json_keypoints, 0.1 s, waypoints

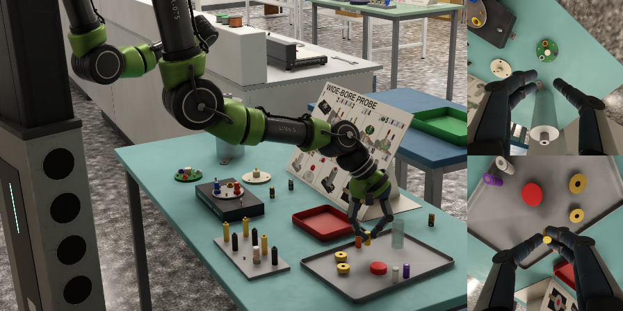R 477 -381 828, 0 0 -100, -71 70 0, 3, tips 0 -11 145, 12 9 147, -12 10 146. L 477 326 988, 0 0 -100, -26 97 0, 25, tips 0 22 146, 12 -20 147, -12 -20 147. Base. Camera -549 -1254 1511, 56 75 -34, 79 -61 -5
{"right": {"points": [476.8, -380.8, 947.8, 485.0, -389.4, 827.9, 468.6, -373.3, 827.8], "thumb": [0.0, -10.8, 144.6], "index": [11.5, 8.7, 146.6], "middle": [-11.5, 9.7, 146.3]}, "left": {"points": [477.1, 325.8, 1108.5, 471.2, 347.4, 988.5, 482.8, 304.2, 988.5], "thumb": [0.0, 21.5, 145.7], "index": [11.5, -20.3, 146.6], "middle": [-11.5, -20.3, 146.6]}, "base": [0.0, 0.0, 0.000]}

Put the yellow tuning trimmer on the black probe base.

{"right": {"points": [487.0, -309.6, 968.3, 494.6, -316.7, 848.3, 479.5, -303.6, 848.3], "thumb": [0.0, -4.1, 141.9], "index": [11.5, 3.3, 144.5], "middle": [-11.5, 4.0, 144.3]}, "left": {"points": [477.1, 326.5, 1108.2, 471.2, 348.1, 988.2, 482.8, 304.9, 988.2], "thumb": [0.0, 21.8, 145.8], "index": [11.5, -20.6, 146.7], "middle": [-11.5, -20.6, 146.7]}, "base": [-0.3, 0.3, 0.000]}
